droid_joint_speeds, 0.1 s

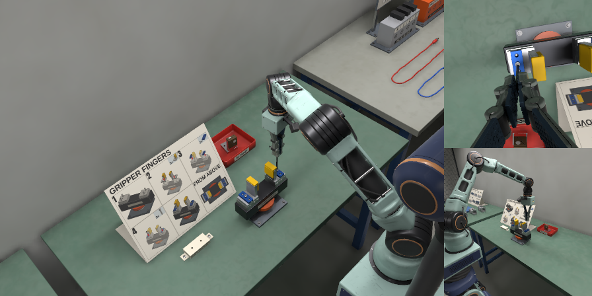R joints -27 39 -52 93 33 65 141, 539 -72 240, -2 1 -100, -11 99 1, 4. Torso joints 427. Base. Camera -176 749 1426, 53 -43 -73, -68 -73 -6

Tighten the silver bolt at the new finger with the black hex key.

[0.18, -0.24, 0.41, 0.00, -0.45, -0.13, -1.74, 1.00, 0.000, 0.000, 0.000, 0.00]
